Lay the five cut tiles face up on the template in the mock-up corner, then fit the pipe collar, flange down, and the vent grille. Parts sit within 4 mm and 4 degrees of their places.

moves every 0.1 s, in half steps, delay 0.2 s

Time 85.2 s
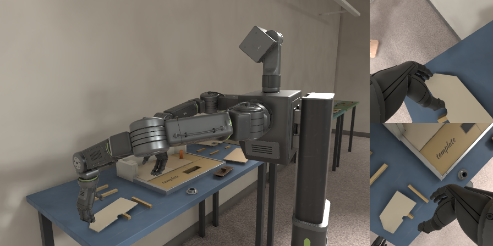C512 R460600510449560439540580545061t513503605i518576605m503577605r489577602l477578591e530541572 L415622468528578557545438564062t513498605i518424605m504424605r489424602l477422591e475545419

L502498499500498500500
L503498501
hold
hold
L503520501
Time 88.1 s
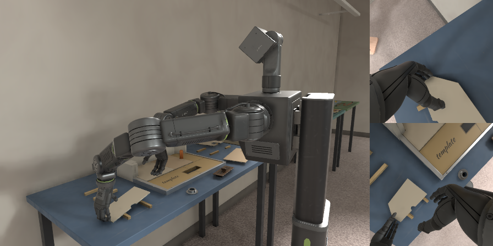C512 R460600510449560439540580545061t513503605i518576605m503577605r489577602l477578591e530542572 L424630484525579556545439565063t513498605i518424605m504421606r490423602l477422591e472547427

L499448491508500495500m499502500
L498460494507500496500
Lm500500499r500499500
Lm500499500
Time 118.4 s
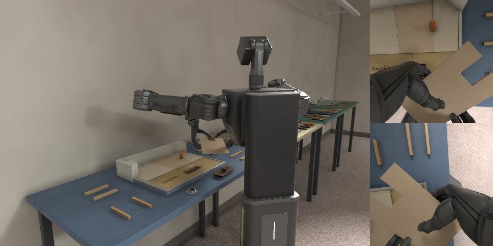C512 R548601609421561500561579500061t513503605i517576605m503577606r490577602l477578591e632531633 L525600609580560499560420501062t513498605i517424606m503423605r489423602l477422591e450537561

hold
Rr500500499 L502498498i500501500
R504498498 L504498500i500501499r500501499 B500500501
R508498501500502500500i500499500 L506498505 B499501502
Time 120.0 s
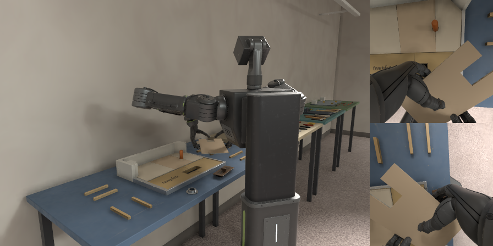C512 R547601608421561498561580500062t513503605i518576606m503577606r490577602l477578591e631531632 L524601608580559499559420502062t513498605i518423605m503423605r489423602l477422591e450534560

R546498535500510500500 L547498545502512500500 B491507522
R549498536500512500500 L548498548500512500500i500501500 B490507523
R550500539500514500500i500500501 L549498550500512500500 B490507523
R552498539502514501500 L553498550500512500500 B490507524
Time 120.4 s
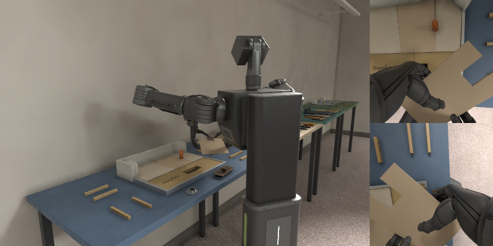C512 R546601608420560498561580500061t513503605i518575605m503577606r490577602l477578591e632530629 L524601608580560500560420502062t513498605i517423605m503423605r489423602l477422591e451532559

R553498540502514501500 L554498551502512501500 B489508524
R555500540500512500500 L554498554502512501500r500501499 B489508525
R554500541500512500500 L556498554502512501500 B489508525
R554498540500514500500e564500480 L555498555500512500500 B489508526
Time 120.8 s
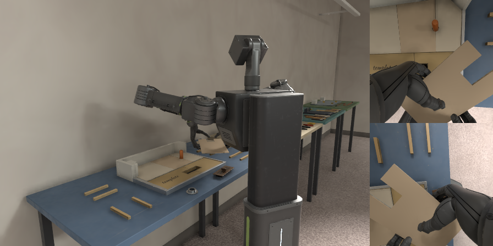C512 R547601608420560499560580500062t513503605i518576605m503577606r490577602l477578591e633531627 L524601608580560499560420502062t513498605i517423605m503423605r489423602l477422591e453532557

R554498544500514500500r499500500 L556498555500512500500 B489508525
R555498541501514498500 L556498554500512500500i501501500 B489508525
R554498542501514498500i501499500 L556498553502514501500r500500501 B489508525
R554500541501514498500 L556498553500514500500 B489508525
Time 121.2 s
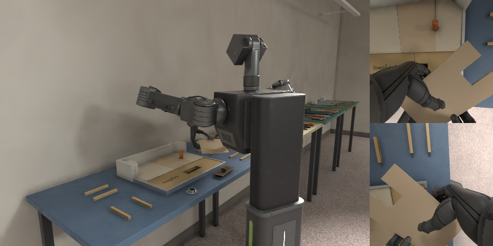C512 R547601608420560498560580500062t513503605i518576605m503577606r489576602l477578591e635531623 L524601608580560499560420502062t513498605i517423605m503423605r489424601l477422591e456533553

R554500540500514500500 L553498553502512501500e555508558 B489508525
R552500540500512500500 L553498552500512500500i500501500e556508555 B489507524
R550498539500512500500r501500500 L551498550502512501500e555508552 B490507523
R549498537500512500500i499500500 L549498548503512499500e555512551 B491507522
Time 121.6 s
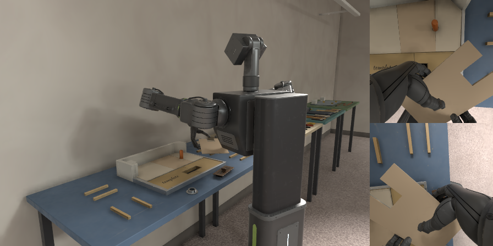C512 R547601608420560499560580500061t513503605i518576605m503577606r489577602l477578591e636533618 L524601608580560499560420502062t513498605i518424605m503423605r489423602l477422591e460534550

R546498537500512500500 L547498548503510499500 B491507522
R543498534501512498500 L543498545501510498500 B491506521
R542498531501510498500 L543498541500510500500i499501501r500501500 B491506519
R541498529501510498500r500499500 L543498538500510500500 B492506518
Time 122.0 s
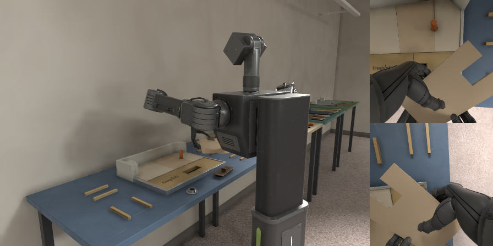C512 R547601608420560498560580500062t513503605i518577605m503577606r490577602l477578591e638535614 L525601608580560499560420502062t513498605i518424605m503423605r489423602l477422591e466536546

R537498528500510500500i500499500 L539498536502508501500 B492506517
R531498525500508500500 L533498533502508501500 B493505516
R529498522500508500500 L531498530500506500500i500501500 B494504514
R528498519500508500500i500498500 L528498526500506500500 B495504513
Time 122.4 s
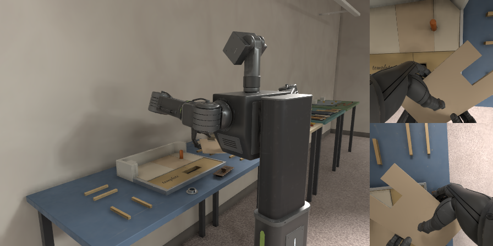C512 R548601609420560499560580499062t513503605i518577605m503577606r490577602l477578591e639536610 L525601609580560499560420502062t513498605i517423606m503423605r489423602l477422591e471538543

R526498518 L526498523500506500500 B495504511
R521498515502506501500 L521498519i500502499 B496503509
R516498512r500499500 L517498514503504500500 B497502508
R513498509501504498500 L515498513r500502499 B497502506
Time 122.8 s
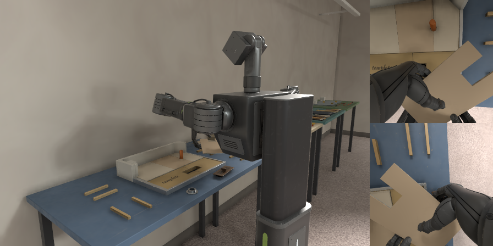C512 R548601609420560499560580499061t513503605i518576605m503577606r490577602l477578591e640538607 L525601609580560499560420502062t513498605i517423606m503423605r489423602l477422591e475540541

R510498507 L510498510500502500500 B498502504
R506498502 L508498503500502500500 B499501502
hold
Rr499499500 Li500500501r500500501
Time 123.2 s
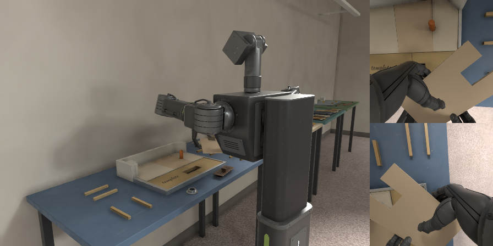C512 R549601609420561499561580499061t513503605i518576605m503577606r490577602l477578591e640539605 L526601609580560499560420501062t513498605i517425605m503423605r489424601l477422591e478541540

hold
hold
Rr500499500
Ri500499500 Li500501500
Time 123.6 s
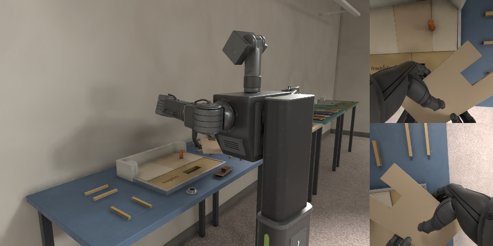C512 R549601609421561499561579499061t513503605i518576605m503577606r489577602l477578591e641539605 L526601610580560499560420501062t513498605i517423606m503423605r489423602l477422591e479541540

Ri500499500
Ri500500501
Ri500500501r501499500
hold
Ri500499500 Li501501500
hold
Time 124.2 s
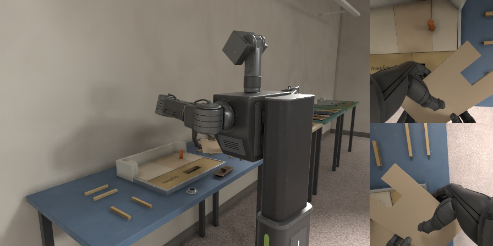C512 R549601609421561499561579499062t513503605i518577606m503577606r489577602l477578591e641539605 L526601610580560499560420501062t513498605i517423605m503423605r489423602l477422591e479541540

hold
R481500476500508500500i500498500 L482500481500508500500
R460500450500516500500i500498500 L461500466500516500500
R433502422500526500500i500498499 L434502448500526500500e456484469
R414502401498534499500 L418502436500534500500i499501500e449478462
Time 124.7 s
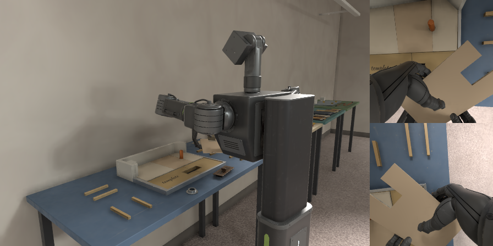C512 R548601609421561500561579499062t513503605i518577606m503577606r490577602l477578591e640539605 L526601609580560498560420501062t513498605i518423605m503423605r489423602l477422591e478541540

R403504390498538499500 L410504427499538502500
R399504384497540500500 L408504423499540502500e448476453
R398504386497540500500e299488524 L408504423500542503500e452480451
R396502385499540502500r499500500e293496502 L409502424500542503500r500501499e458466453
